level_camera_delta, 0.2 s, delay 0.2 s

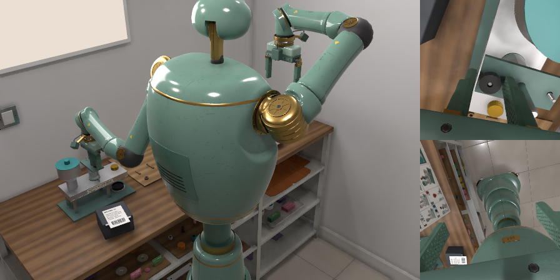R 236 531 1388, 0 100 0, 68 0 -74, 110. L -495 915 1470, 0 100 0, -72 0 69, 35. Base. Camera 1113, -1 48 87, 100 3 0

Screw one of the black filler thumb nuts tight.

R500500500 L500500500500478500500
